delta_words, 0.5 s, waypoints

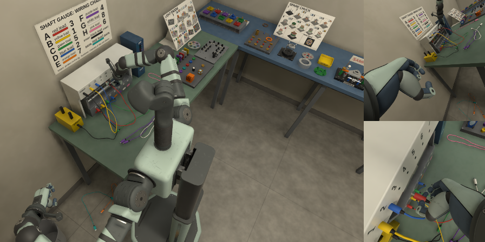R -352 1028 1048, -75 63 -18, 41 67 61, 3, tips 13 28 90, 15 48 91, 6 38 53, -9 36 47. L -440 1006 367, 12 91 39, 34 33 -88, 14, tips 14 -21 90, 14 -58 92, 5 -37 62, -8 -34 56. Base. Camera 2106, 7 79 62, 100 -8 0

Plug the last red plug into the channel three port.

R left 2 away 2 tipaway 0 close 3t503514493i503486491m500500500r500500500 L right 1 tipaway 0 close 1t500500500i500500500m500500500r500500500 B500500500
